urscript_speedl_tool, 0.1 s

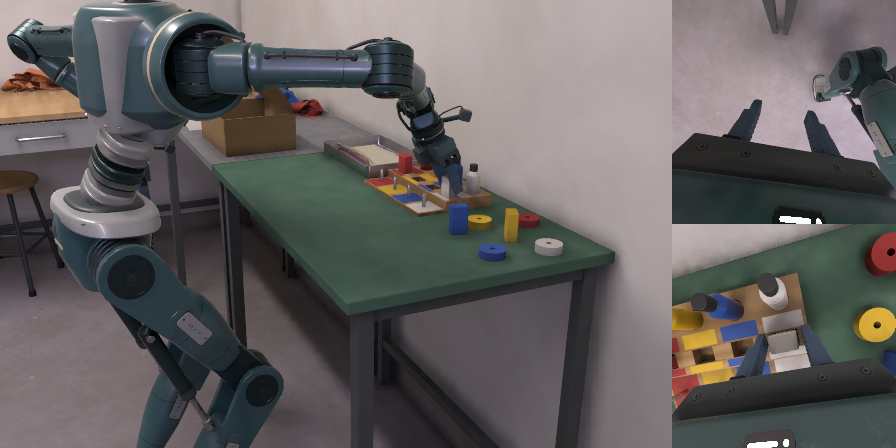R 244 472 1558, 39 90 17, 38 1 -93, 48. L -498 603 1838, 9 100 2, 26 -1 -97, 60. Base. Camera 1305, 0 34 94, 100 1 0

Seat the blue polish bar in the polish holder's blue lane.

speedl(in_tool([0.016, 0.003, -0.090, 0.00, 0.00, 0.00]), a=5) # right
rq_move(145) # right
speedl(in_tool([0.000, 0.000, 0.000, 0.00, 0.00, 0.00]), a=5) # left
rq_move(115) # left
set_base([0.000, 0.000, 0.00])
